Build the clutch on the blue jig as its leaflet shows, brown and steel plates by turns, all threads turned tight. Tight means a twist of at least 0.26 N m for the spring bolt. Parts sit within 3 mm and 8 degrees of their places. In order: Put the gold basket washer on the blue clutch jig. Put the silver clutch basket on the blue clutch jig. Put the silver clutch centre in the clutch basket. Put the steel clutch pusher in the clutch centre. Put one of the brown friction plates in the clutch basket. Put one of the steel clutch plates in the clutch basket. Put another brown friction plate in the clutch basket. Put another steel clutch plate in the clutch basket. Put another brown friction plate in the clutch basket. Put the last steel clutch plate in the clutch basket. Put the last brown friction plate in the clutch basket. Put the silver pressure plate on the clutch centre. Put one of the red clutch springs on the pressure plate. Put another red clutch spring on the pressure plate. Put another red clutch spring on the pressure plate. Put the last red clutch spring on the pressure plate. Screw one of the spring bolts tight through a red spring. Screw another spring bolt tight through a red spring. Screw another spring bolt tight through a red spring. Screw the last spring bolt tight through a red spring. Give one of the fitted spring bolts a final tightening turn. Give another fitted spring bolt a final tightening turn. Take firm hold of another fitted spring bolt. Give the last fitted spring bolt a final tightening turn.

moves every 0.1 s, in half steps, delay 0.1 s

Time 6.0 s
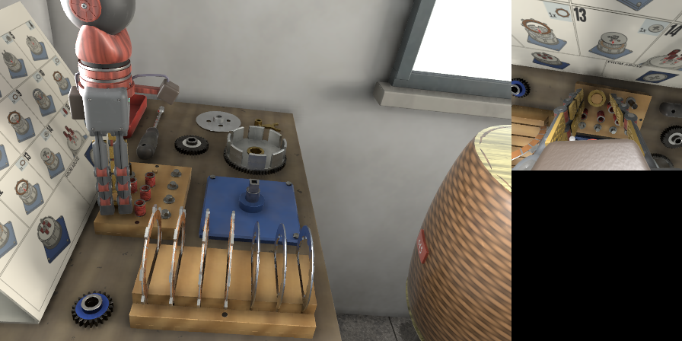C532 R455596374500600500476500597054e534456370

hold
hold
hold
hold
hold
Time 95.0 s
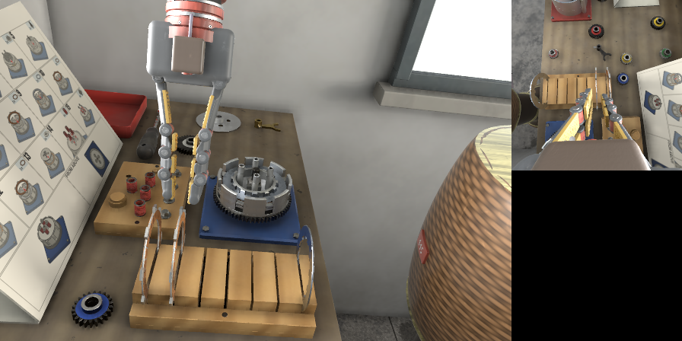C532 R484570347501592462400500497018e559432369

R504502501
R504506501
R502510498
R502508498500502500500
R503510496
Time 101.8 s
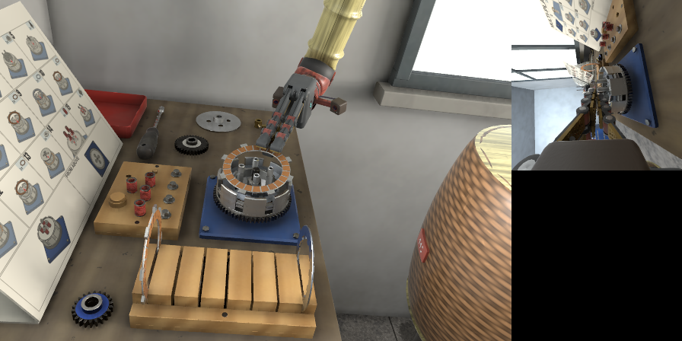C532 R514584399465520409507598518002e562470436

R500512498
R502506500
R502500498
hold
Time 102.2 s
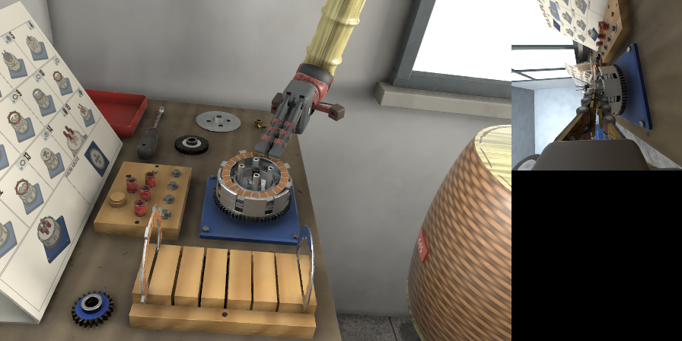C532 R514587399465520408507598518002e561473437

hold
R502496498502500500510
R502496498500500500507
R500496498500500500500
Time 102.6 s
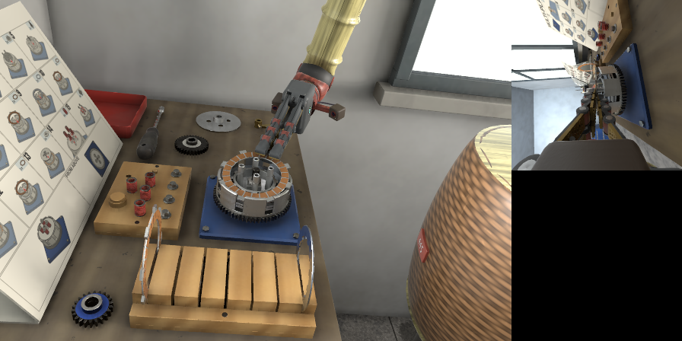C532 R514587399465520409507598519002e561473437

hold
hold
hold
R504498503
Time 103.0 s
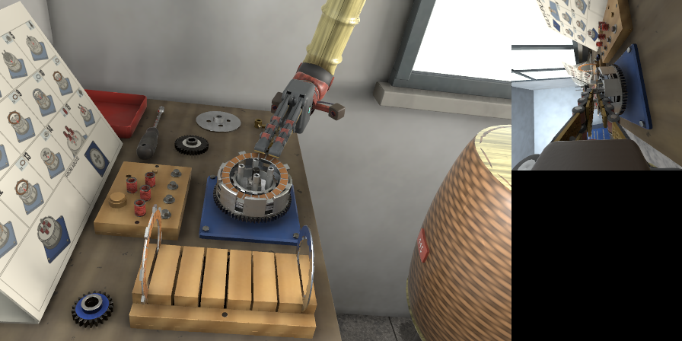C532 R514587399465520409507598519013e561473437

R508498512
R511498520
R512498523
R512488514502504498500
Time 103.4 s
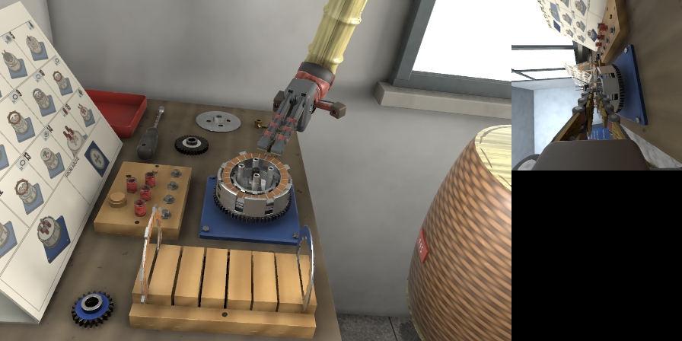C532 R516587403465520409507598519013e563474439

R510472500507512495500
R508454487513518494500
R510442481516522493500
R511440482516524493500
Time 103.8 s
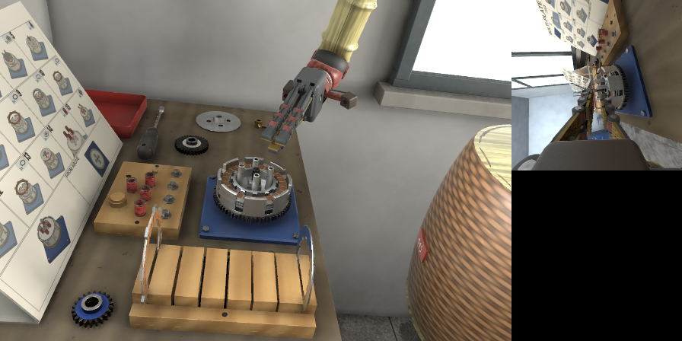C532 R517580402455528415514596525013e570460434

R511448486514522492500
R508460491509516494500
R505470493507510495500
R503480494504506499500
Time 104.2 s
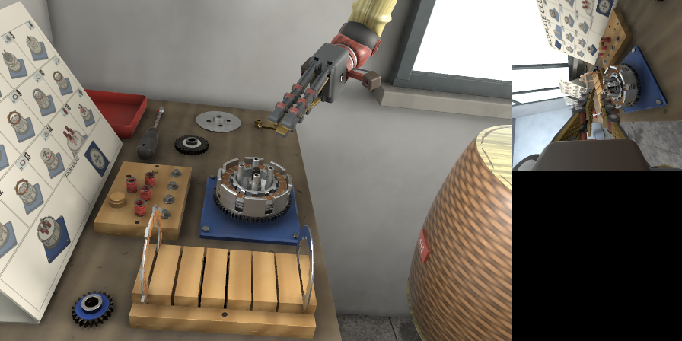C532 R519571400447537424522593530013e577446426

hold
R503496496500500500500
hold
hold
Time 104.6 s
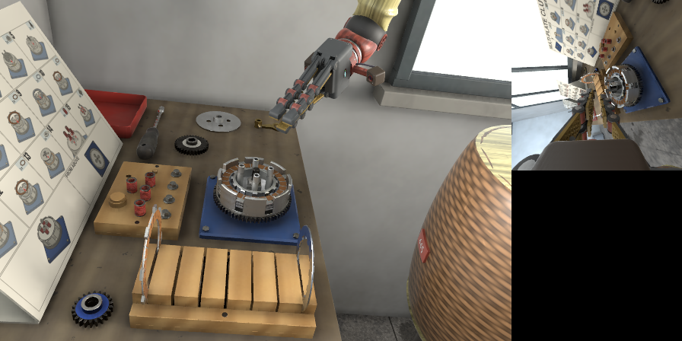C532 R519570400446538425522593530013e578445425

R504496480511484506505
R505494462522468512500
R506492444532452516500
R508492432539442519500
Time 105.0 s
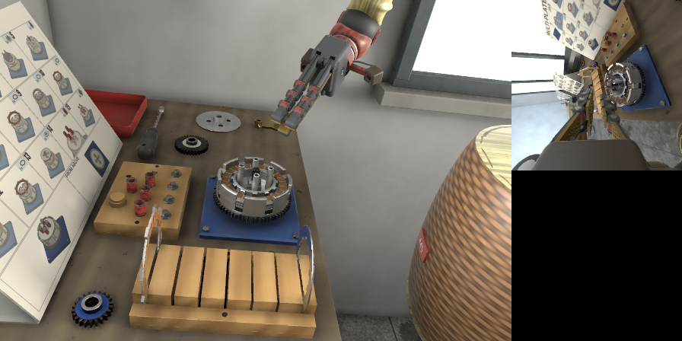C532 R520570395455542422512590542014e577443422

R509492428543436522500
R511492429545434522500
R511492431545436522500
R510492433543436522500
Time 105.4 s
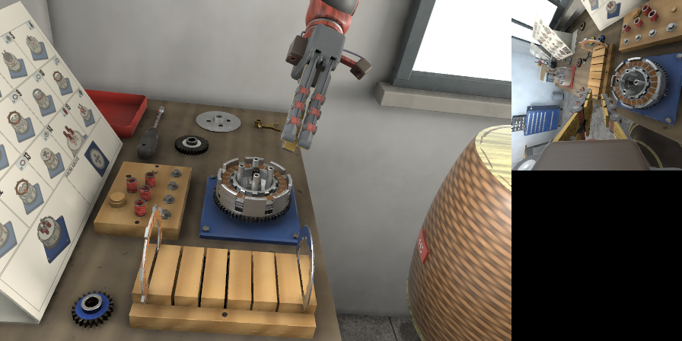C532 R521569381483562423474572564018e573435407

R511492431543434522500
R508492432543434522500
R508492432542436524500
R508492432542436524500
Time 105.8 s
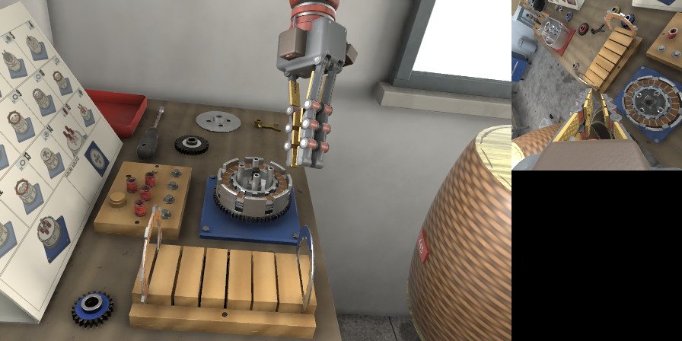C532 R523568367503582443435545561018e575426387

R508492432543436522500
R508496432543436522500
R506502432541438522500
R506506434537442521500
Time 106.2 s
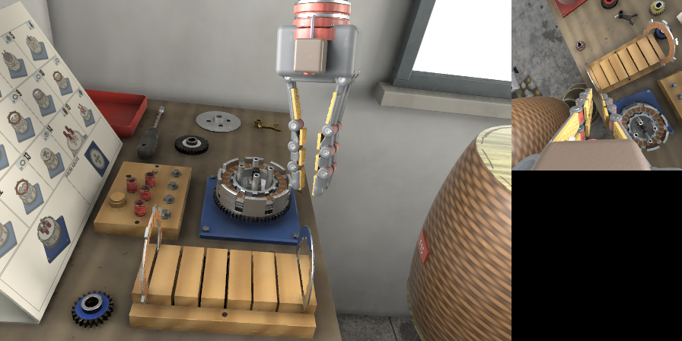C532 R524568351508597478405514529018e584418366

R505508442531452518500
R505508452524462515500
R504504466517474509500
R504502480511482506500
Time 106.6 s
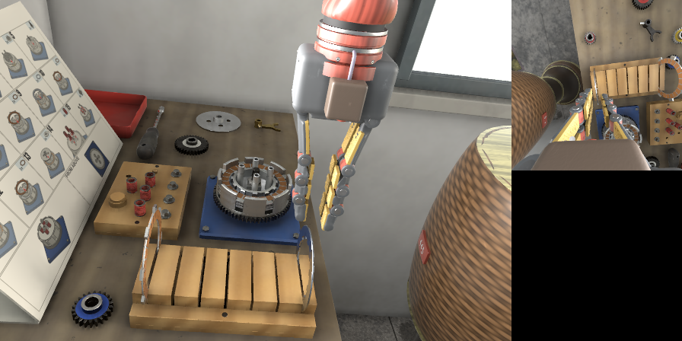C532 R524570340501600498400501502018e587418357

R503498492
hold
hold
hold
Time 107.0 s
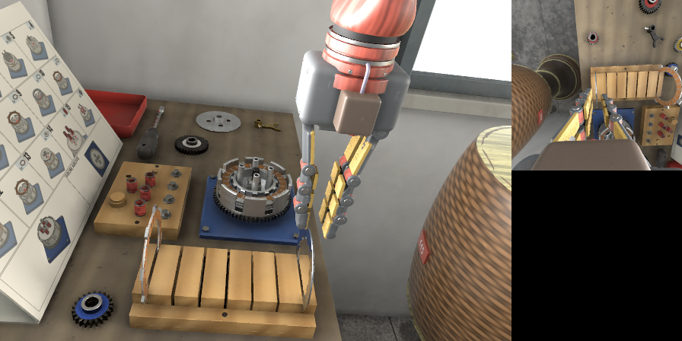C532 R524570339500600500400500498018e587418355

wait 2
R504498503
R505498505
R505498505
hold
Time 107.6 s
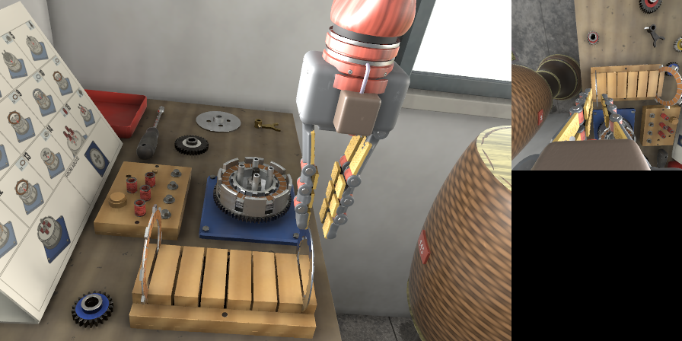C532 R525570340500600500400500498018e587418356

hold
R502506502
R500514500
R502518500
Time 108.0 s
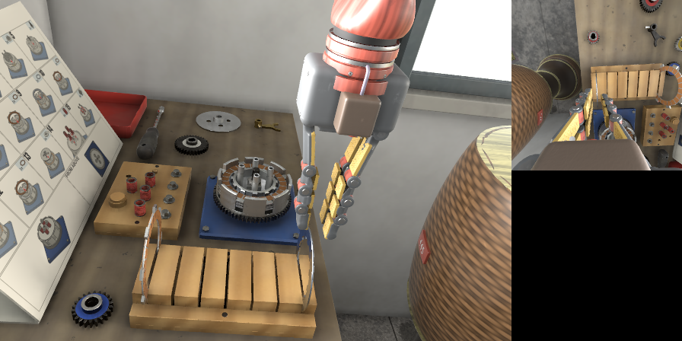C532 R525572340500600500400500498018e586418355

R502514500
R504514503
R502514502
R502512502
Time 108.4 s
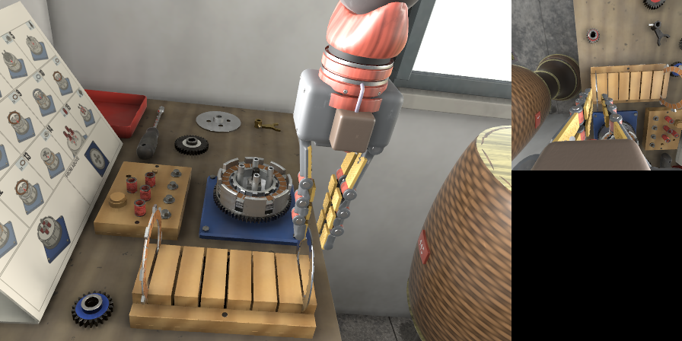C532 R525575340500600500400500498018e584420355

R502510500
R502506500
hold
R502496502
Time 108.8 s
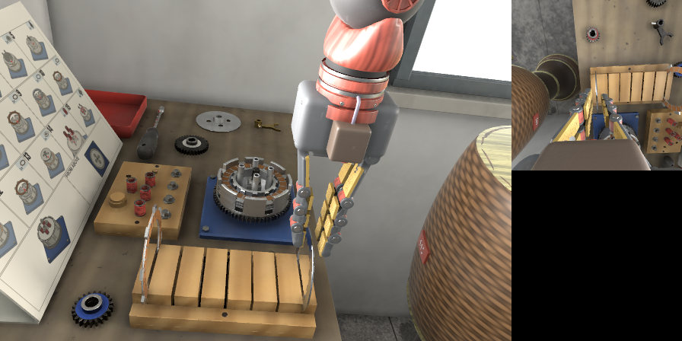C532 R525578340500600500400500498018e582421354

R502496502500500500482
Re485492495
Re485496495
hold
hold
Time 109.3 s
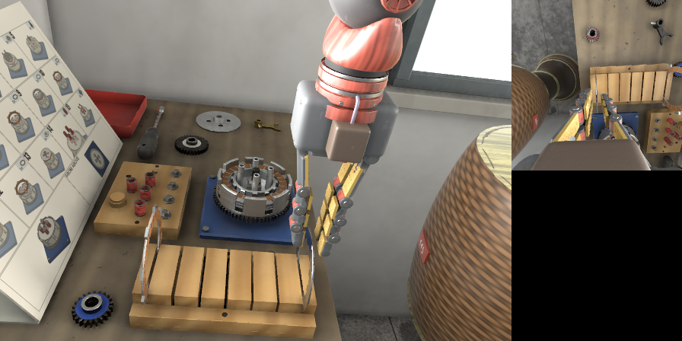C532 R524578340500600500400500498015e580420354

hold
hold
hold
hold
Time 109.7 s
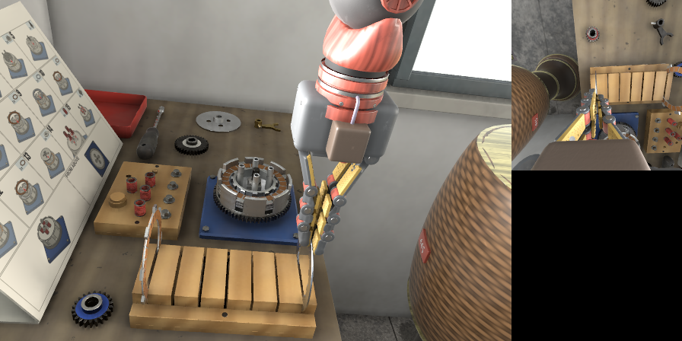C532 R525578340500600500400500498002e580420354

hold
hold
hold
R504472501
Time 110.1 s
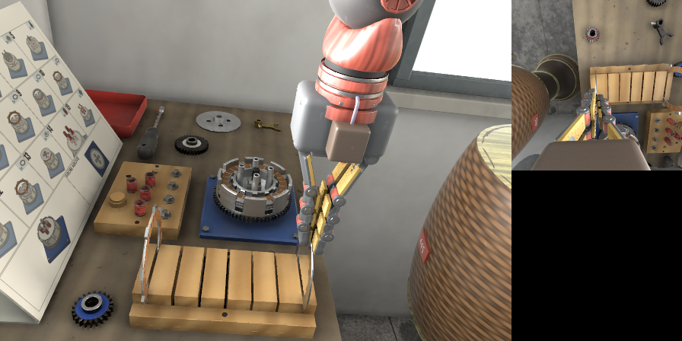C532 R525578340500600500400500498001e580420354

R504450501
R502436502
R502442509
R500444535494506497500
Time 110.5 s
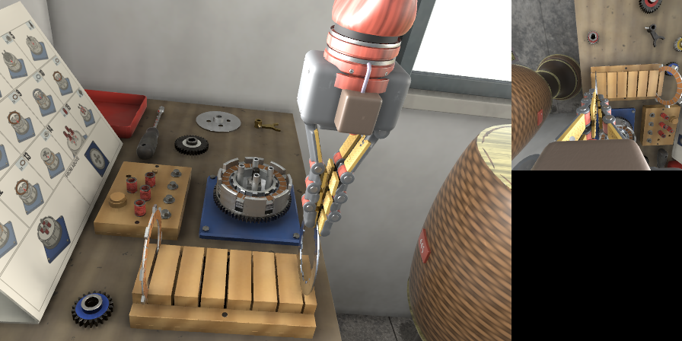C532 R525569340500600500400500498001e586417355

R496446564489514494500
R493446592481522490500
R491450602476530485500
R487466595467542482500
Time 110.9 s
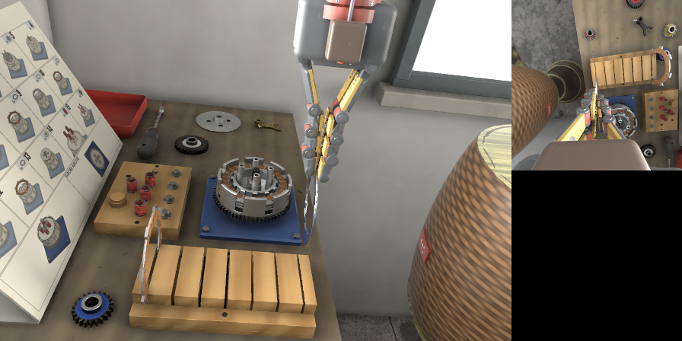C532 R523558353504599490401505509001e593413363

R481490580459552478500
R481510572454558475500
R481518568452560473500
R486520565450560474500
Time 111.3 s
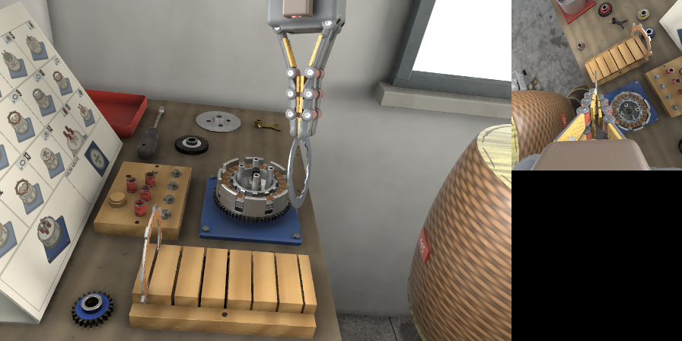C532 R519557370510590458412528539001e584416376

R491520561450560474500
R495522558452560475500
R498524557452560475500
R499526551452560475500
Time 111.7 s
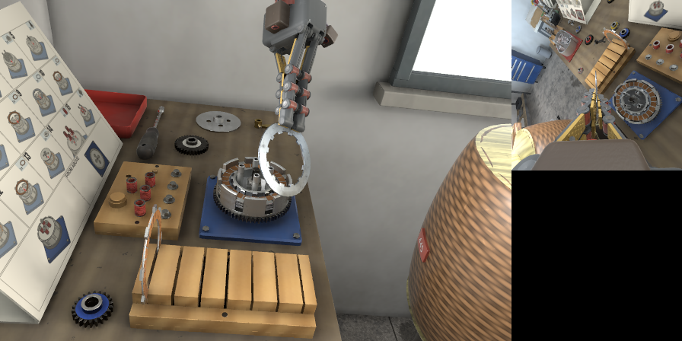C532 R517562382500568427442560556001e571428397

R502526547450562474500
R502528543452562475500
R505528538452560475500
R505530527455554478500
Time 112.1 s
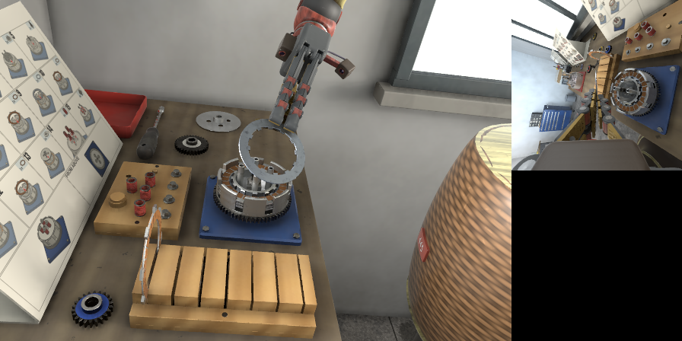C532 R517569393470538412483588544001e569446422

R506534521459550480500
R506536513467542482500
R504536509470536484500
R504536503480526488500
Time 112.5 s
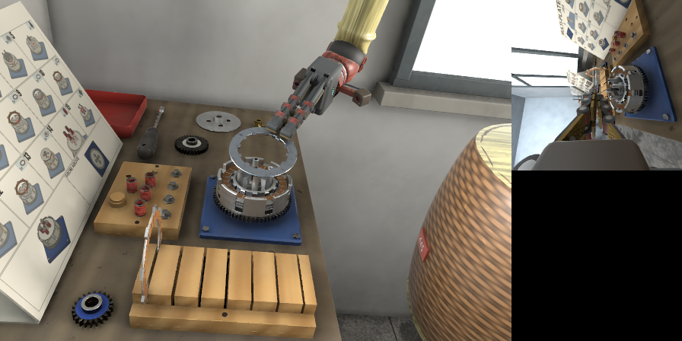C532 R518576397447521418506598521001e570459434

R504536501487518494500
R502530498494508497500
R500524498
hold
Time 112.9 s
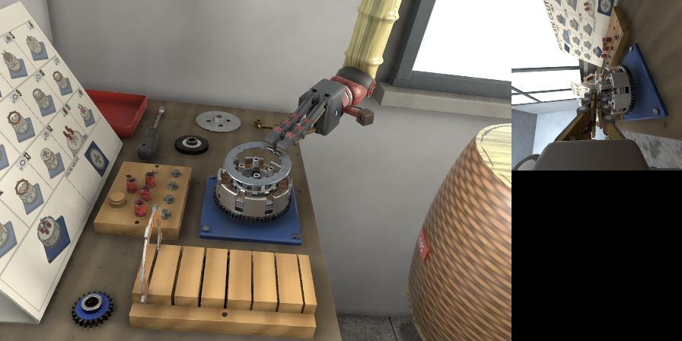C532 R518583398441518421511598514001e570466438

R503502496
hold
hold
hold
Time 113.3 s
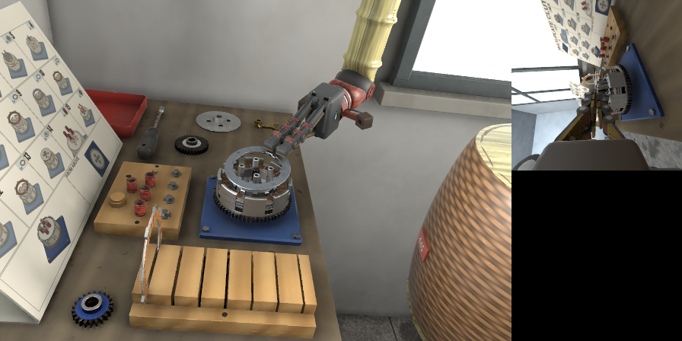C532 R518584398441518421511598515001e569468438

hold
R498496498
R499496496
hold
hold
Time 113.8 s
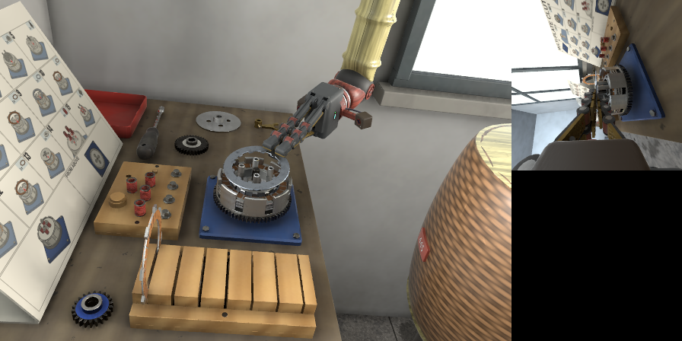C532 R518584397441518421511598515001e569467438

hold
R503504496
R503510496
R503512496
R502510498
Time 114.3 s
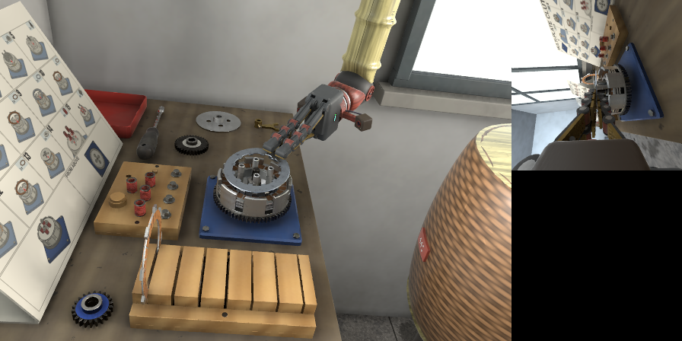C532 R518585397441518421511598515001e569470439

R502504498500502500500
hold
Re492504509
hold
